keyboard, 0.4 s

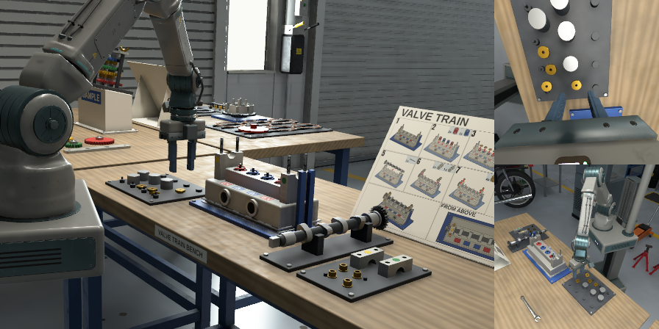R -153 345 1541, 0 100 0, 78 0 63, 42. Base. Camera 1244, 1 21 98, 100 -4 0

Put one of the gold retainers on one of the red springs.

> a2 f21 w3
